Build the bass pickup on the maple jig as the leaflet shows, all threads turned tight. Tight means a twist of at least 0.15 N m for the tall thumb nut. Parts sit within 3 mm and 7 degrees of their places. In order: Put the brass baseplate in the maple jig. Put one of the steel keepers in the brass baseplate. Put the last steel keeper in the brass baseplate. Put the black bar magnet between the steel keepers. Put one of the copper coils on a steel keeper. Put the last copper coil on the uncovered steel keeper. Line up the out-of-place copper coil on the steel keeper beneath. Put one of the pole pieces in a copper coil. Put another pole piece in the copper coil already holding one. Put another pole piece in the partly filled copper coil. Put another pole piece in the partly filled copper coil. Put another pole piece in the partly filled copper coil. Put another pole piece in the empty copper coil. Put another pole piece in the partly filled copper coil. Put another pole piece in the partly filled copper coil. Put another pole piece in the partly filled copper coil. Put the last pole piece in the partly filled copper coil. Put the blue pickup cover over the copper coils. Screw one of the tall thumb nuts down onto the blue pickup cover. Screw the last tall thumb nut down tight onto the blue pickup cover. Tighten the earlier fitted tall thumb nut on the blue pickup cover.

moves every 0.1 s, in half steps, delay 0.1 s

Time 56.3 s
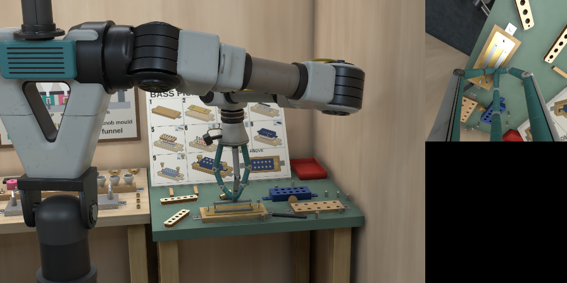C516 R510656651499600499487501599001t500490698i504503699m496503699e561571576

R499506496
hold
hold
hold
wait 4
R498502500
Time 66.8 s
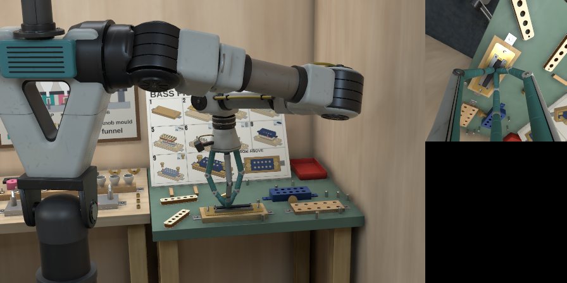C516 R506659648502600501488500599002t500489698i504504699m496504699e560573576

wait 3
Rt500513496i483489492m517489492
Rt500505498i494495496m506495496
Rt500497501i507503500m494503500
Rt500494501i511505500m489505500
Rt500493501i510505501m490505501
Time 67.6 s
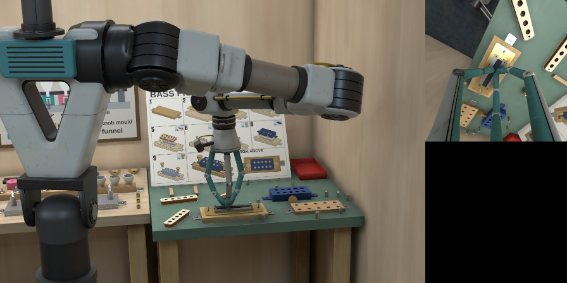C516 R506659648502600501488500599011t500486699i509506699m491506699e560573576

Rt500496501
Rt500499500
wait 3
R498478498t500494500i506503500m495503500
R494460501t500489500i510506500m490506500
R472448513500498500500t500484500i514508500m486508500
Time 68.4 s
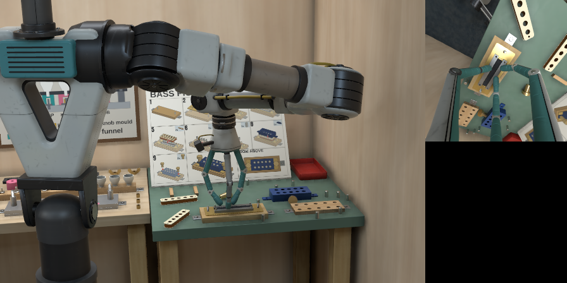C516 R505656648502600501488500599038t500474699i522512699m478512699e561572576

R442450529500494500500t500483500i515509500m485509500
R413464547500490500500t500483500i515509500m485509500e466512580
R393478561500486500500t500484500i515509500m485509500
R388492564498486502500t500484500i515509500m485509500
R390502563498486502500t500483500i515509500m485509500
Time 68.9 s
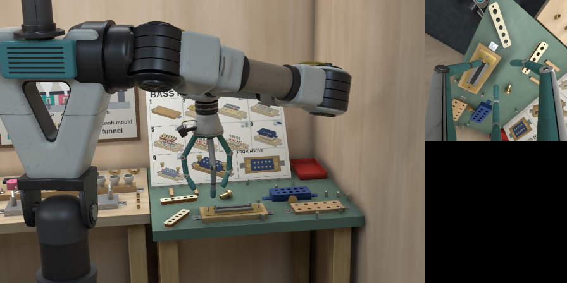C516 R490650657501600500481500598089t500449700i544525699m456525699e553575591

R403514555500488502500t500483500i515509500m485509500
R419526544500490500500t500486500i513508500m487508500
R446536526
R468538514i504502500m496502500
R487528505t500499500
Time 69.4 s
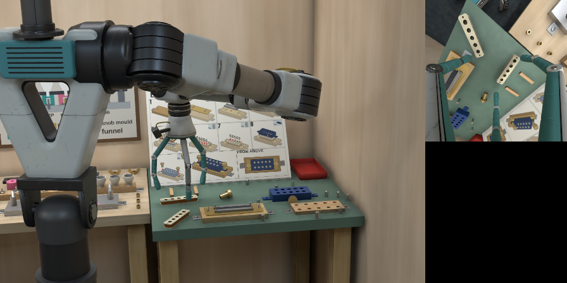C516 R475656665501600499475501597129t500429700i561536700m439536700e543581604

hold
R498504498
hold
hold
hold
Rt500515501
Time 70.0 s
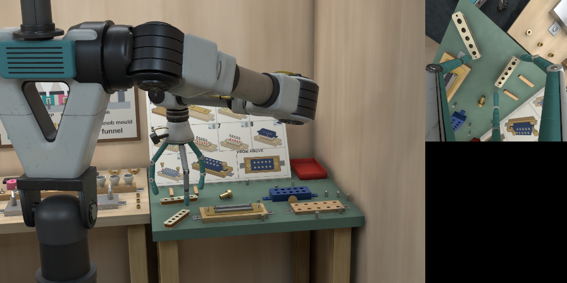C516 R475658665500600500475500597129t500429700i562536700m439536700e542582604

hold
Rt500515501
Rt500514500
Rt500514499
Rt500514499
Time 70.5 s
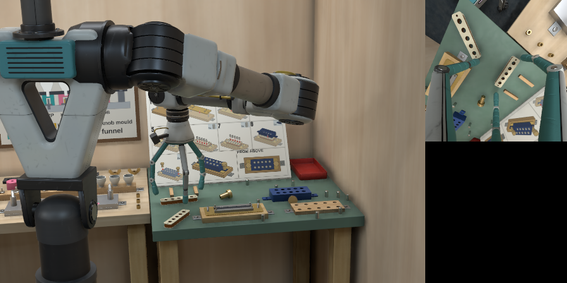C516 R475658665500600500475500597112t500455700i562536700m439536700e542582604

Rt500512499
Rt500510500
Rt500509500
Rt500507500
hold
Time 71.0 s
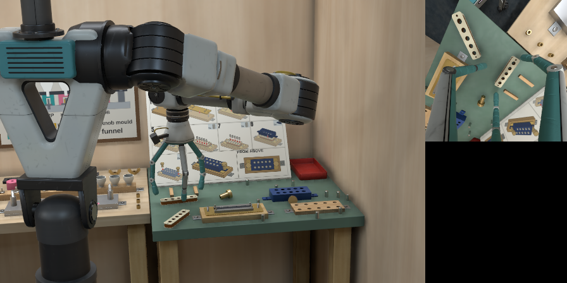C516 R475658665500600500475500597101t500472700i562536700m439536700e542582604

hold
hold
R498514498500498502500
R496530499
R498538498
R498534498
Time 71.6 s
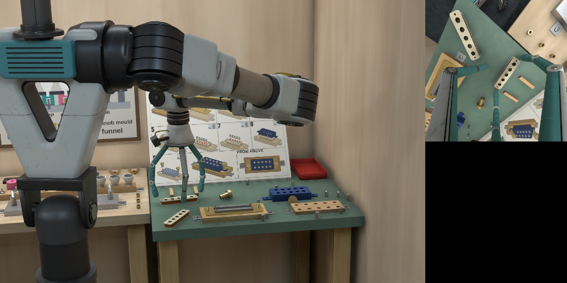C516 R475662665499600500474500597100t500473700i562536700m439536700e542584603

hold
hold
R498502498
hold
hold
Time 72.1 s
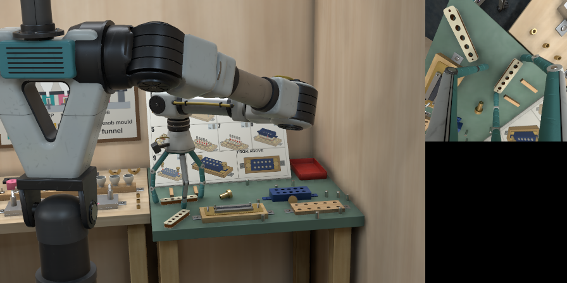C516 R475665666499600500474500597100t500473700i562536700m439536700e542585603

hold
Ri492495500m508495500
hold
Ri492496500m507496500
Ri493497500m507497500
Ri490496500m510496500
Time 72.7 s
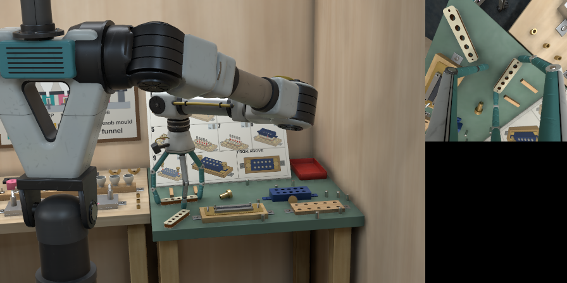C516 R475665666499600500474500597091t500473700i556532699m444532699e542585603

Ri487496500m512496500
Ri485496500m514496500
Ri485498500m515498500
Ri484499500m516499500
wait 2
R498486498
R498472498
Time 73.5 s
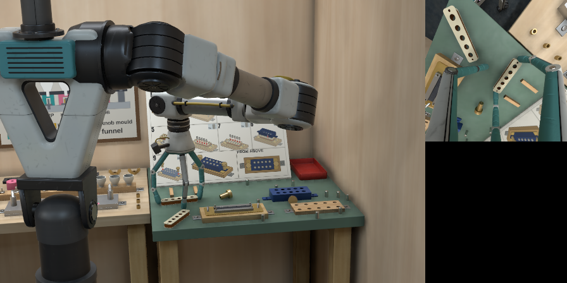C516 R475664666499600500474500597090t500473700i555531699m444531699e542585603

R501448496
R510430490e521462494
R535424469500504500500
R563430445498506500500
R589452424498510500500
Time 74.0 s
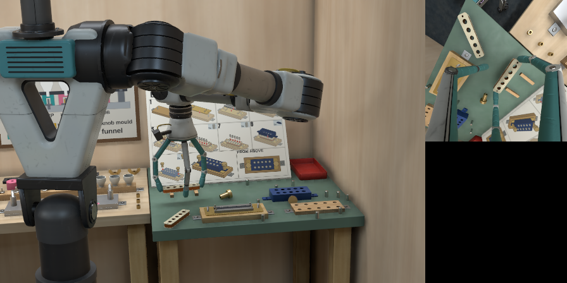C516 R481652661499600500476500597090t500473700i555531699m444531699e547578600

R603472411498512500500
R610488406498512498500
R610496406498512498500
R603502411498510498500
R591508422498510500500
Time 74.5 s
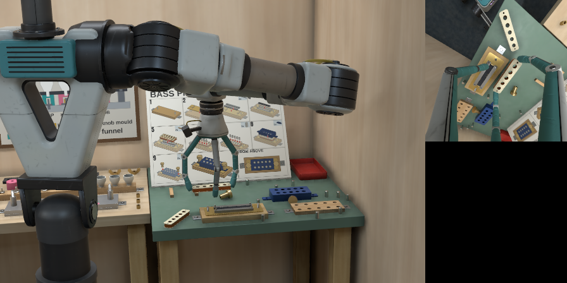C516 R503650643499600499484501599090t500473700i555531699m444531699e561570576

R566518441498508500500
R544526461
R520522478
R508512490498502498500
hold
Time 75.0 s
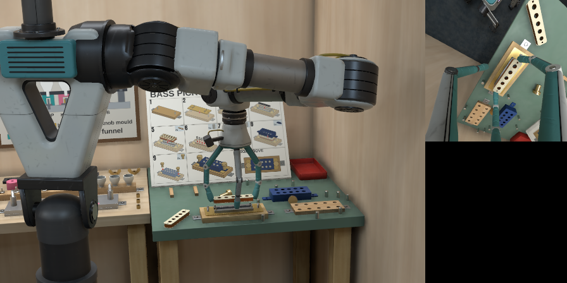C516 R511654636499600498487502599090t500473700i555531699m444531699e565566565

hold
R498498498
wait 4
R497502496502500500500
R497508496
R497512496
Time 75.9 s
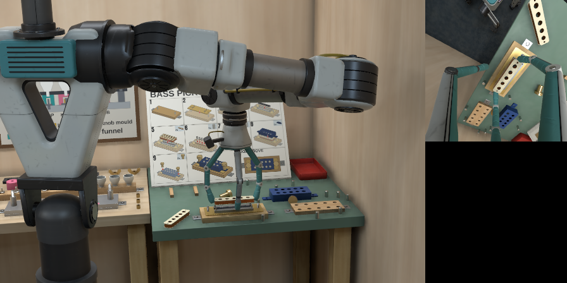C516 R511655636499600498488502599090t500473700i555531699m444531699e565566565

R498512498
R498510498
R498510498
hold
hold
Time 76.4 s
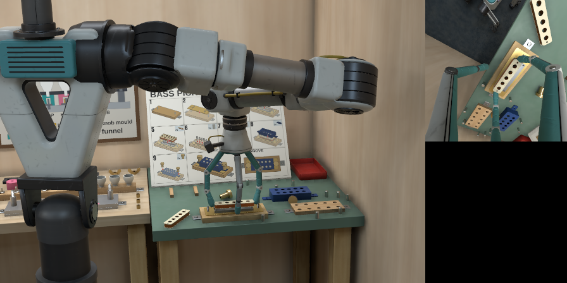C516 R511658636499600498488502599090t500473700i555531699m444531699e565567565

hold
R498498498
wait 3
R498500498
R498502498
hold
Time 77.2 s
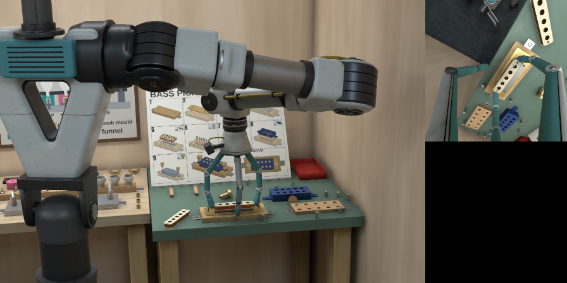C516 R511658636499600498488502599090t500473700i555531699m444531699e565568565

hold
hold
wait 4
Ri507504500m493504500
Ri508505500m492505500
Ri510505499m490505499
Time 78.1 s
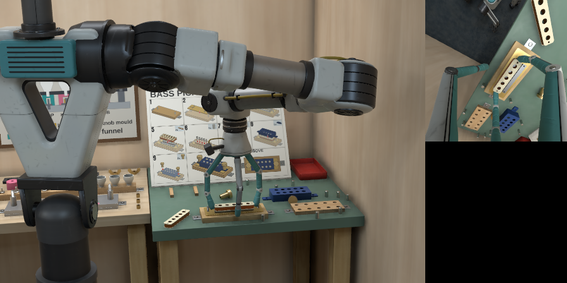C516 R511658636499600498488502599094t500473700i557533700m442533700e565568565

R498498498i504502500m496502500
R498498498i499499500m497501499
Ri495498500m499501499
Ri493497500m500501499
Ri497499500m502500500
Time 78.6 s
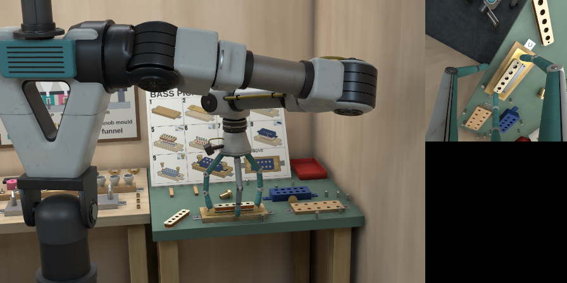C516 R511658636499600498488502599096t500473700i558533699m439534699e565568565

Ri501500500m503500500
Rm502499501
R498498498i502501500m500500501
hold
Ri501501500
Ri501501500
R498488498t500474500i487493500m514492500
R498468498t500468500i491495500m509495500
R486454499500490502500t500469499i499500500m501499499
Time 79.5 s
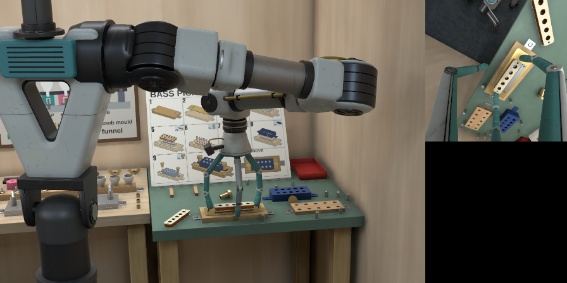C516 R511658636499600498488502599101t500458700i556531699m444531700e565567565

R465450498500470502500t500480499i505505500m495505499
R443462499500448502500t500487500i507507500m493507500e497496525
R425474500502432500500
R416486499502424500500i502501500m498501500
R413494500502420500500i499499500m501499500
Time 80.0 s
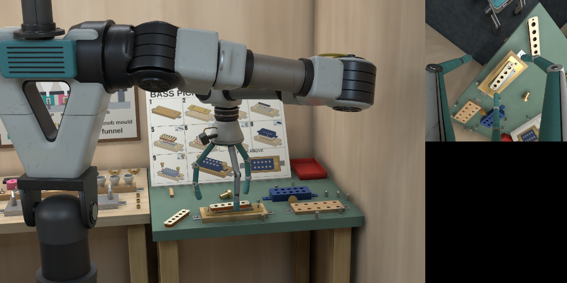C516 R502651636499600499461501592132t500429700i563537699m437537699e563568571

R414498498502422500500
R418504499502426500500
R425510500502432500500
R433520498500440500500
R445528498500452500500
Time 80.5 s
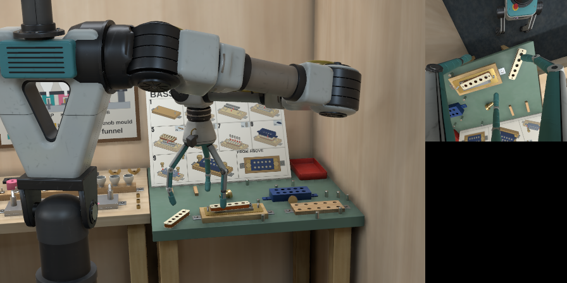C516 R486651636500600500420500560130t500428700i562536699m438536699e558574582

R463536499500468500500
R479534498
hold
R495510497
hold
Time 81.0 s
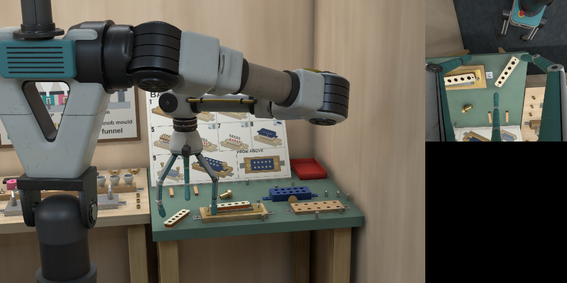C516 R481658636500600500411500545130t500428700i562536699m438536699e556578585

hold
hold
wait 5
R498514500500498500500
R496530501
R496538501
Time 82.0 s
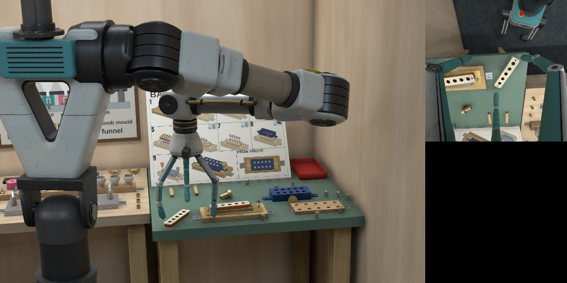C516 R481659636499600500411500545130t500428700i562536699m438536699e555579585

R498532500502498500500
R498520498
hold
hold
hold
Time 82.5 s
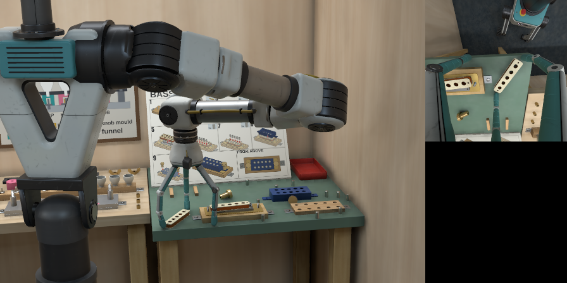C516 R481664637499600500410499544130t500428700i562536699m438536699e555581584

hold
Ri491495501m509495501
hold
Ri492495500m507495500
Ri494497500m506496500
Ri492497500m507497500
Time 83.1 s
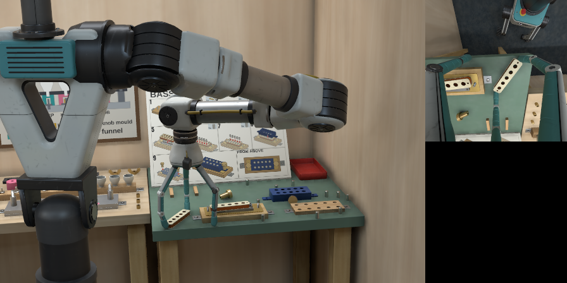C516 R480664637499600500410499544121t500428700i556531700m443531700e555581584

Ri491498500m510498500
R498498498i489498500m512499500
Ri487499500m514499500
Ri486499500m516500500
hold
hold
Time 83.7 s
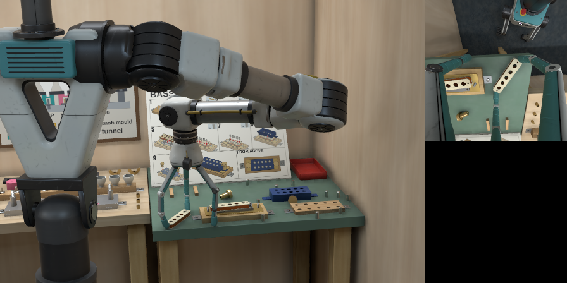C516 R481664637499600500410499544120t500428700i556531700m445532700e555581584

R498488498
R498476498e506482501
R500456500500504500500
R506442501500510498500
R523438504500524500500
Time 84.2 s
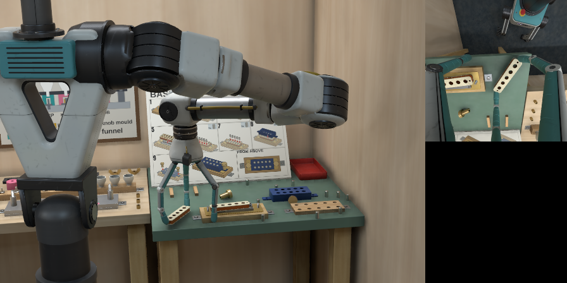C516 R481659637500600500411500545120t500428700i556531700m445533700e556578585

R538444505500538500500
R552458508498550500500
R558472507498556500500
R561482509498560500500
R561490511500562498500
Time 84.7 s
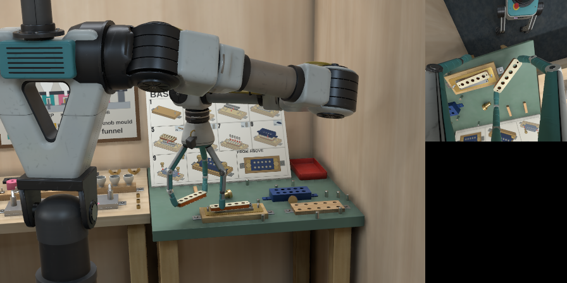C516 R492651639499600500433500574120t500428700i556531700m445533700e560572579

R561494509500560498500
R559498509500558498500
R557498510500554500500
R552500508500552500500
R548502507500548500500
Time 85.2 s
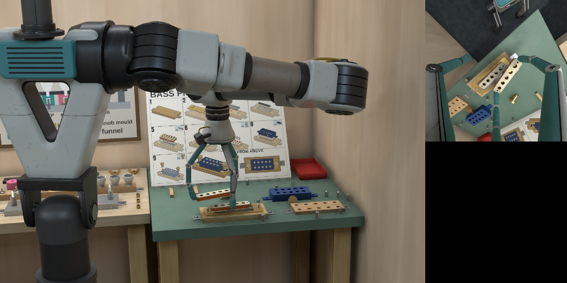C516 R503651641500600499463501593120t500428700i556531700m445533700e563569572

R542504506500544498500
R533510504500534498500
R525514503500526498500
hold
R506506501502508500500
